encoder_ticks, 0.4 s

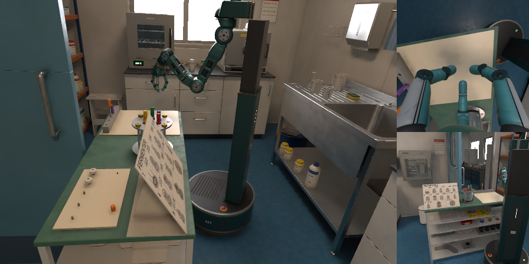R joints -16 18 122 -18 -103 -162, 472 76 185, 0 0 -100, -98 22 0, 32, tips 0 -24 153, 21 12 152, -21 12 152. Torso joints 717. Base. Camera -328 1527 655, 30 -85 -43, -94 -35 5
1868,2257,3431,1840,876,209,32,0,-24,153,21,12,152,-21,12,152,717,0,0,2048

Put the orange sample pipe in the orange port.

1868,2262,3435,1839,868,206,32,0,-24,153,22,12,152,-21,12,152,676,0,0,2048
